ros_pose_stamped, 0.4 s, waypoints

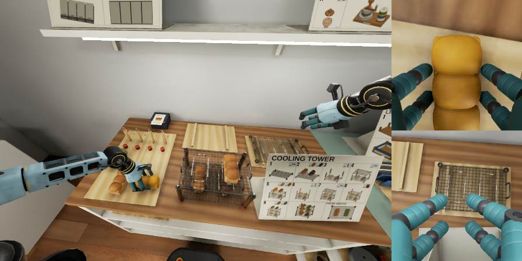R 562 -383 1190, 53 4 -85, 8 -100 1, 20, tips 18 -18 131, 19 18 131, -19 18 131, -19 -18 131. L 394 278 895, 4 -27 -96, -99 -16 0, 53, tips 19 34 131, 19 -35 131, -19 -35 131, -19 35 131. Base. Head 6 44. Camera 135 8 1515, 72 8 -69, 10 -99 0
right_pose: {position: {x: 0.5616, y: -0.3825, z: 1.1895}, orientation: {x: -0.961, y: -0.039, z: -0.274, w: 0.008}}
right_gripper: {position: 0.0200}
right_thumb: {thumb_x: 0.0184, thumb_y: -0.0181, thumb_z: 0.1311}
right_index: {index_x: 0.0186, index_y: 0.0181, index_z: 0.1311}
right_middle: {middle_x: -0.0186, middle_y: 0.0181, middle_z: 0.1308}
right_ring: {ring_x: -0.0186, ring_y: -0.0181, ring_z: 0.1312}
left_pose: {position: {x: 0.3940, y: 0.2781, z: 0.8947}, orientation: {x: 0.754, y: -0.643, z: 0.106, w: 0.089}}
left_gripper: {position: 0.0528}
left_thumb: {thumb_x: 0.0188, thumb_y: 0.0342, thumb_z: 0.1307}
left_index: {index_x: 0.0186, index_y: -0.0348, index_z: 0.1308}
left_middle: {middle_x: -0.0186, middle_y: -0.0351, middle_z: 0.1310}
left_ring: {ring_x: -0.0186, ring_y: 0.0349, ring_z: 0.1309}
base: {forward: 0.0000, left: 0.0000, turn_left: 0.000}
head: {pan: 0.105, tilt: 0.766}

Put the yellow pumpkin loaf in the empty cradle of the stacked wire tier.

right_pose: {position: {x: 0.5616, y: -0.3823, z: 1.1896}, orientation: {x: -0.961, y: -0.039, z: -0.274, w: 0.008}}
right_gripper: {position: 0.0203}
right_thumb: {thumb_x: 0.0184, thumb_y: -0.0177, thumb_z: 0.1311}
right_index: {index_x: 0.0186, index_y: 0.0184, index_z: 0.1312}
right_middle: {middle_x: -0.0186, middle_y: 0.0182, middle_z: 0.1308}
right_ring: {ring_x: -0.0186, ring_y: -0.0178, ring_z: 0.1312}
left_pose: {position: {x: 0.3939, y: 0.2785, z: 0.9128}, orientation: {x: 0.754, y: -0.643, z: 0.106, w: 0.089}}
left_gripper: {position: 0.0336}
left_thumb: {thumb_x: 0.0188, thumb_y: 0.0292, thumb_z: 0.1298}
left_index: {index_x: 0.0186, index_y: -0.0278, index_z: 0.1299}
left_middle: {middle_x: -0.0186, middle_y: -0.0280, middle_z: 0.1301}
left_ring: {ring_x: -0.0186, ring_y: 0.0282, ring_z: 0.1300}
base: {forward: -0.0002, left: 0.0000, turn_left: 0.000}
head: {pan: 0.104, tilt: 0.766}
